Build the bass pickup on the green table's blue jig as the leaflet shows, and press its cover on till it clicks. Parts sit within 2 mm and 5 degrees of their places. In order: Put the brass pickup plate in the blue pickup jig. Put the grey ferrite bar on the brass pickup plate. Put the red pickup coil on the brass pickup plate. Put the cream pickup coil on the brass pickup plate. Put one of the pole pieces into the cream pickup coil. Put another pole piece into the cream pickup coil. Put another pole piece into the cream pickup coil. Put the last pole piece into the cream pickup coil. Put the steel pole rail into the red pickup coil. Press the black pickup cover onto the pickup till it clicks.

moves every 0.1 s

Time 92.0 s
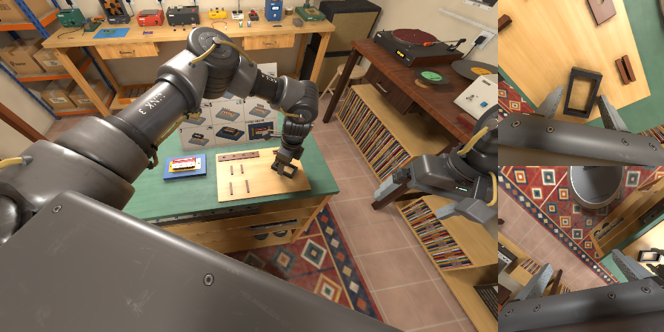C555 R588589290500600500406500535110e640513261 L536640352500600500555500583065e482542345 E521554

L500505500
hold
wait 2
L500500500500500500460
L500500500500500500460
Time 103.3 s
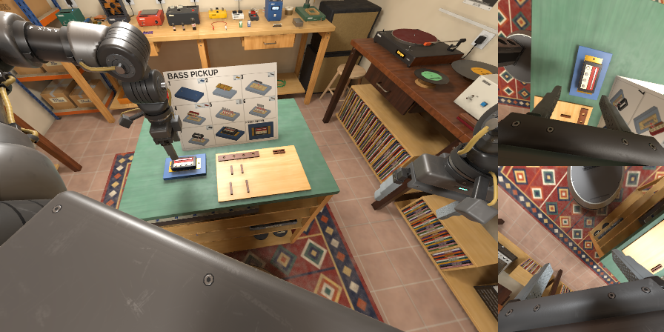C555 R588589290500600500406500535110e640513261 L441611349500600500485500599071e386524332 E521554

hold
hold
hold
hold
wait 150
done
